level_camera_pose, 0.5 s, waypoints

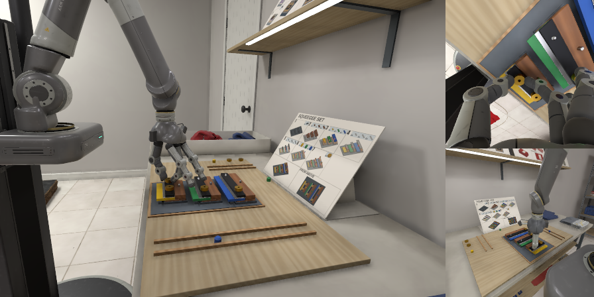R -164 268 733, 4 100 -2, 87 -5 -48, 19, tips 0 -23 176, 30 111 167, 0 20 178, -30 111 167. Base. Camera 341, 1 23 97, 100 -4 0
R459567433504600498587495452019t500500500i500500500m500500500r500500500 B500500500

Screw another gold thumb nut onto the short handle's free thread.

R459567433500600496500496400004t500502499m500496499
